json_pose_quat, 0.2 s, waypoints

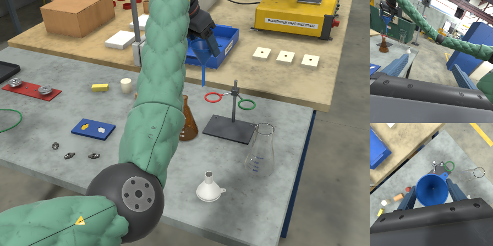R 1091 -404 1162, 41 -22 -89, -46 -89 0, 72. L 639 128 1205, 3 -100 -7, -99 -4 15, 110. Camera 280 -718 1585, 71 34 -62, 40 -91 -3
{"right": {"position": [1.091, -0.404, 1.162], "rotation": [0.058, 0.944, -0.229, 0.230], "gripper": 0.072}, "left": {"position": [0.639, 0.128, 1.205], "rotation": [0.511, 0.563, -0.467, 0.452], "gripper": 0.110}}

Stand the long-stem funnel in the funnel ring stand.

{"right": {"position": [1.107, -0.458, 1.162], "rotation": [0.047, 0.953, -0.184, 0.236], "gripper": 0.066}, "left": {"position": [0.639, 0.127, 1.205], "rotation": [0.510, 0.563, -0.468, 0.452]}}
